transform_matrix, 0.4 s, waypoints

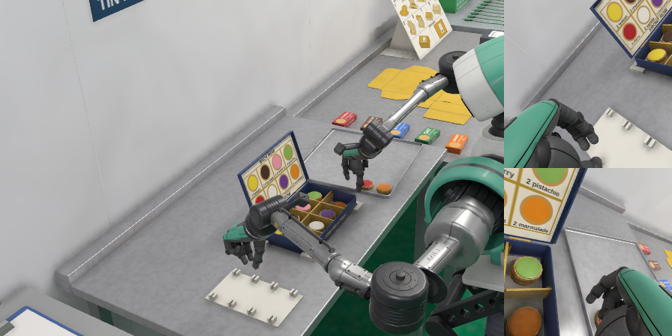R 468 -146 65, 1 1 -100, 79 -61 0, 34, tips 15 13 124, 15 80 125, 6 44 74, -10 40 66, -21 39 60. L 486 359 130, 0 -1 -100, -93 36 -1, 14, tips 15 -32 124, 23 -62 126, 7 -61 125, -10 -40 66, -21 -39 59. Base. Camera -230 1365 1089, 49 -71 -50, -84 -53 -7
right matrix: 0.609 0.793 0.006 0.468 0.793 -0.609 0.005 -0.146 0.008 0.002 -1.000 0.065; gripper: 0.034; thumb: 0.015 0.013 0.124; index: 0.015 0.080 0.125; middle: 0.006 0.044 0.074; ring: -0.010 0.040 0.066; little: -0.021 0.039 0.060
left matrix: -0.358 -0.934 0.003 0.486 -0.934 0.358 -0.009 0.359 0.007 -0.006 -1.000 0.130; gripper: 0.014; thumb: 0.015 -0.032 0.124; index: 0.023 -0.062 0.126; middle: 0.007 -0.061 0.125; ring: -0.010 -0.040 0.066; little: -0.021 -0.039 0.059
base: 0.000 0.000 0.000

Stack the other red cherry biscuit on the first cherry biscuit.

right matrix: 0.603 0.798 0.006 0.463 0.798 -0.603 -0.001 -0.221 0.003 0.005 -1.000 0.050; middle: 0.006 0.043 0.073; little: -0.021 0.039 0.059
left matrix: -0.367 -0.930 0.006 0.485 -0.930 0.367 -0.006 0.359 0.003 -0.008 -1.000 0.130; gripper: 0.015; index: 0.023 -0.061 0.126; middle: 0.007 -0.062 0.125
base: 0.000 0.001 0.000
